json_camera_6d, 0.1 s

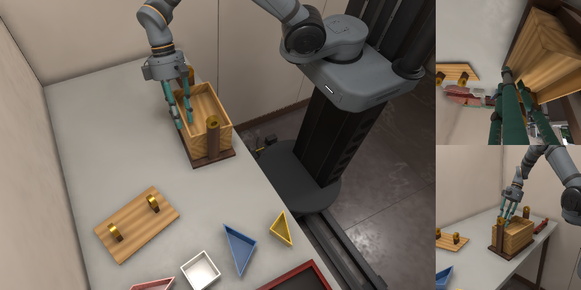R -109 -74 944, 18 88 44, 19 -47 86, 36. Base. Camera 838, 1 -59 -81
{"arm": {"position": [-0.109, -0.074, 0.944], "rotation": [-0.964, 0.073, 0.257, 0.194, -0.472, 0.860], "gripper": 0.036}, "base": [0.000, 0.000, 0.000]}

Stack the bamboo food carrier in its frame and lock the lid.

{"arm": {"position": [-0.109, -0.079, 0.938], "rotation": [-0.964, 0.073, 0.257, 0.194, -0.472, 0.860], "gripper": 0.036}, "base": [0.000, 0.000, 0.000]}
